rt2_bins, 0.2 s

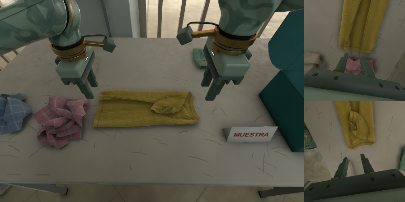R 462 -146 141, 1 0 -100, 100 0 1, 38. L 503 181 97, 0 -1 -100, -100 1 0, 38. Base. Head 0 52. Camera 213 0 411, 62 0 -79, 0 -100 0

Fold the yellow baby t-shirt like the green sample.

0 129 128 128 128 129 129 166 128 128 128 130 129 128 159 128 128 128 128 128
